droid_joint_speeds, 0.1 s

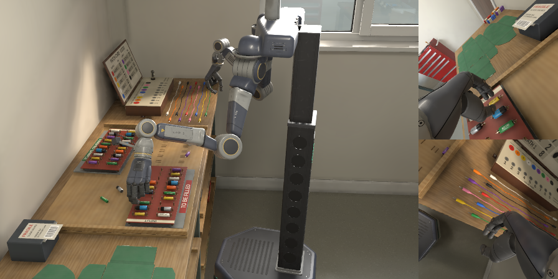R joints 71 26 -42 108 26 -115 -17, 343 -378 135, -43 0 -90, 90 0 -43, 20, tips 15 30 124, 24 64 125, 6 64 125, -10 40 66, -21 39 59. L joints 70 38 -43 77 -8 -90 64, 391 612 96, 0 0 -100, 9 -100 0, 16, tips 14 -31 124, 23 -62 126, 6 -62 125, -10 -41 65, -21 -39 59. Torso joints 683. Base. Camera -183 1812 965, 23 -87 -44, -97 -25 -1

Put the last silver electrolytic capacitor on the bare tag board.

[0.00, 0.00, 0.00, 0.00, 0.00, 0.00, 0.00, 0.79, 0.000, 0.000, 0.000, 0.000, 0.000, 0.000, 0.000, 0.000, 0.000, 0.000, 0.000, 0.000, 0.000, 0.000, 0.000, -0.18, -0.11, -0.11, 0.21, 0.08, 0.08, -0.25, 0.83, 0.000, 0.000, 0.000, 0.000, 0.000, 0.000, 0.000, 0.000, 0.000, 0.000, 0.000, 0.000, 0.000, 0.000, 0.000, 0.000, 0.000, 0.000, 0.00]
